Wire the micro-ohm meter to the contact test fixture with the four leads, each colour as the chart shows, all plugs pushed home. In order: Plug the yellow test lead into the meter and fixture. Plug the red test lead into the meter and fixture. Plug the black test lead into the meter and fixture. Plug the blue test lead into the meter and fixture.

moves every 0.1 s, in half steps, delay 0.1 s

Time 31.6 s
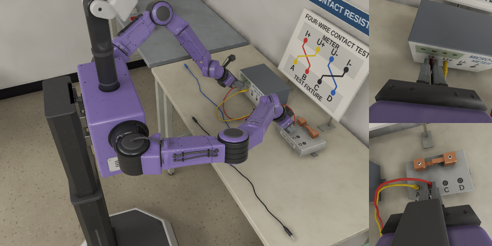C542 R609749520559577525540500408009e536689437 L567751600571563531540500408010e475652583

R501498502e501502493 L497500499500500500500
R503496501
hold
hold
R501498502501500497519 L498500501501500502518
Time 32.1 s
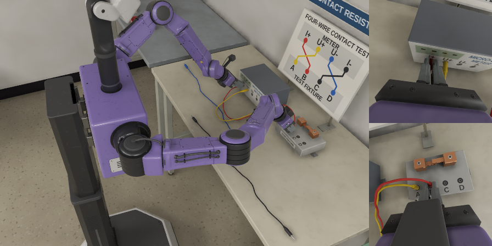C542 R609749520558578525540500408009e536689436 L567751600571564531540500408010e474652583

R498496501 L497498499
R483478490 L484484494
R465456476498496501500 L469472485
R454442459487490506500 L457462477499490498500
R450444446475480509500e498460446 L450462472500480500500e485450470
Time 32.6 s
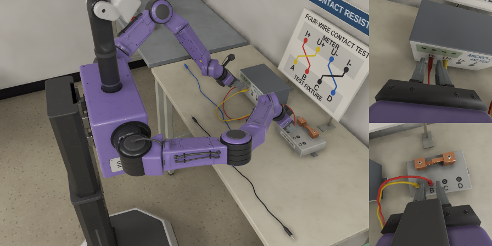C542 R607746519559577525540500408028e536686432 L565749599570564531540501408028e472649582

R458456433468474512500e496466447 L452466471500472500500e496450447
R464468424464472513500e495472448 L454474470500466500500e503454433
R474482415463472514500e494478450 L456480469500464500500e508460422
R478488409463472514500e493484453 L454482465501462502500e508466418
R481494408463472514500 L455482463501462502500
